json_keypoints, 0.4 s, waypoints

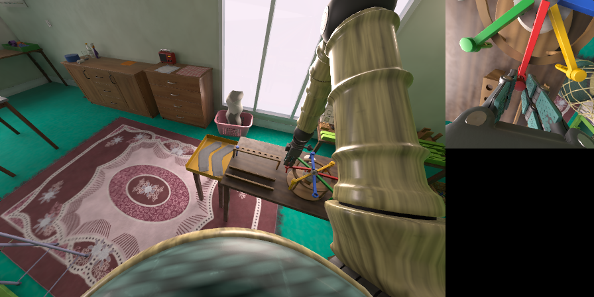R 636 -482 167, 1 -1 -100, -87 49 -2, 20. Base. Head -8 46. Camera 130 -12 871, 69 -10 -72, -14 -99 0
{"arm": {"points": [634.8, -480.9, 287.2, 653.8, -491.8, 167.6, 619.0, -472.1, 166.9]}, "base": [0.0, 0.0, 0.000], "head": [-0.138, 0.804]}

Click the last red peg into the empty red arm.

{"arm": {"points": [632.6, -484.3, 271.3, 643.1, -490.3, 151.5, 625.5, -480.4, 151.2]}, "head": [-0.135, 0.805]}
